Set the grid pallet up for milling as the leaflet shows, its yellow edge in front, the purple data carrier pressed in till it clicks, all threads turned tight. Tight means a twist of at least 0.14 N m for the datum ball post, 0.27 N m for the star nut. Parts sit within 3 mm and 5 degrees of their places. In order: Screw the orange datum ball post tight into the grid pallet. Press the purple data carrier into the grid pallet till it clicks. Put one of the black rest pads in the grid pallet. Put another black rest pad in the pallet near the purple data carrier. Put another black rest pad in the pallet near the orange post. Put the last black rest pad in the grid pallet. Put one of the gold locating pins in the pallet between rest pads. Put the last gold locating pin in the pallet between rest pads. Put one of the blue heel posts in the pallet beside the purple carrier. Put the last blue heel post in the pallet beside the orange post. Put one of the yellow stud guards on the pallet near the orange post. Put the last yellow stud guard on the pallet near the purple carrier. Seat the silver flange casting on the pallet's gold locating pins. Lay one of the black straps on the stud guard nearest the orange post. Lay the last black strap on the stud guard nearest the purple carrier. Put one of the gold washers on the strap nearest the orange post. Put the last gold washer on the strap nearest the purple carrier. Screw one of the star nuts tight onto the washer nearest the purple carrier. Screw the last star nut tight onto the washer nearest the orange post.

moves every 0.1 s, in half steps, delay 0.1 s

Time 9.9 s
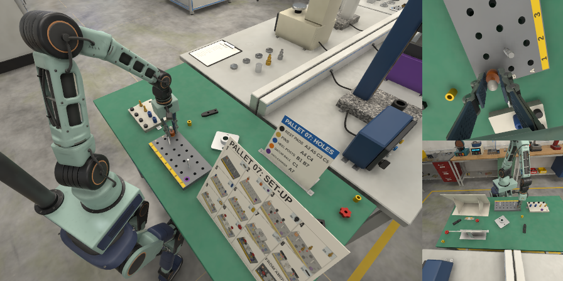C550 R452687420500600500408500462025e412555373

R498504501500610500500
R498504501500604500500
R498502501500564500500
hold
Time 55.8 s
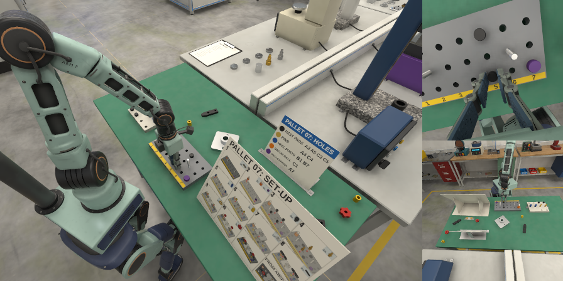C550 R461689376500600500561500421030e410550356

hold
R500498500
R499480502
R497458505
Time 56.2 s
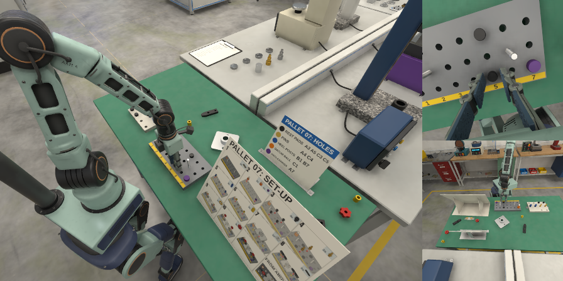C550 R461687377500600500561500421032e410549353

R483442521501498502500
R467434545
R452440564500500500500
R443452577
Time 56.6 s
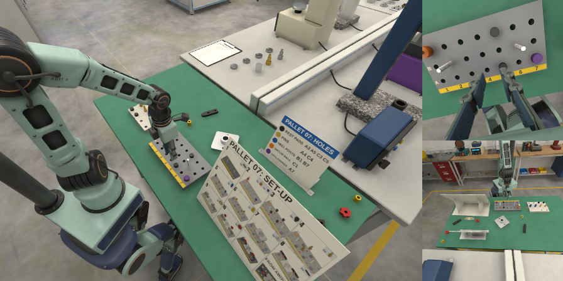C550 R455674385500600500561500421032e414548330

R437466585
R436478587
R436484587
R434490590
